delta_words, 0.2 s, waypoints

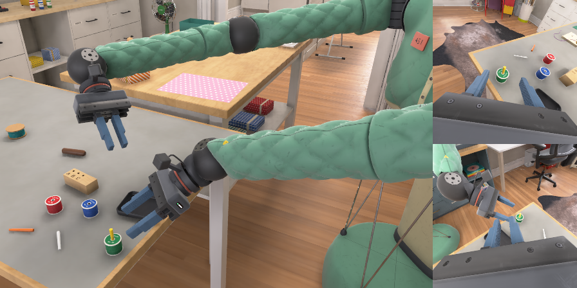R -210 383 660, 43 56 -71, -80 -13 -58, 19. L -170 503 554, -80 53 -29, -34 0 94, 66. Camera 573, 0 50 86, 100 -1 0

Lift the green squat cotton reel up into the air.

R right 0 tipaway 1 L left 17 down 26 near 9 tipaway 0
